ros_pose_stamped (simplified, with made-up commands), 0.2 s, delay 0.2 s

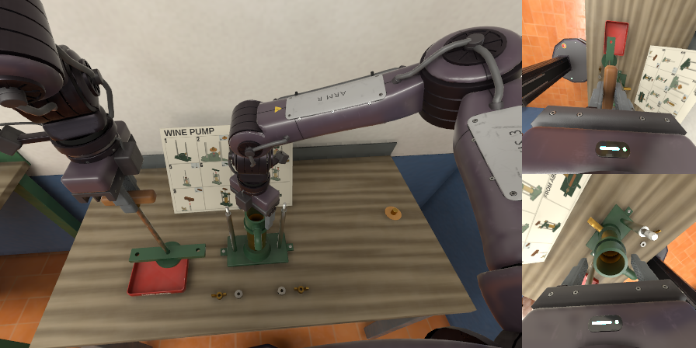R 463 -59 224, -1 0 -100, -78 -63 1, 80. L 406 156 431, 0 0 -100, 99 -10 0, 19. Base. Head -10 50. Camera 134 -12 781, 63 -12 -77, -18 -98 0
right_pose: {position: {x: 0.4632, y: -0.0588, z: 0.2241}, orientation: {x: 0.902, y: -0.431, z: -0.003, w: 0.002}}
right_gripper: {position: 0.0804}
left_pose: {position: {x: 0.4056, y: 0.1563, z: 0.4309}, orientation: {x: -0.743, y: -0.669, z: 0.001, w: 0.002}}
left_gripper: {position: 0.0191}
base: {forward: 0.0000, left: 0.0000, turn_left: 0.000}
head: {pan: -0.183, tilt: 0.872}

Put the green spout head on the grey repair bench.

right_pose: {position: {x: 0.4620, y: -0.0608, z: 0.2187}, orientation: {x: 0.902, y: -0.431, z: -0.001, w: 0.000}}
left_pose: {position: {x: 0.4048, y: 0.1557, z: 0.4335}, orientation: {x: -0.743, y: -0.669, z: 0.000, w: 0.002}}
left_gripper: {position: 0.0000}
base: {forward: -0.0001, left: 0.0000, turn_left: 0.000}
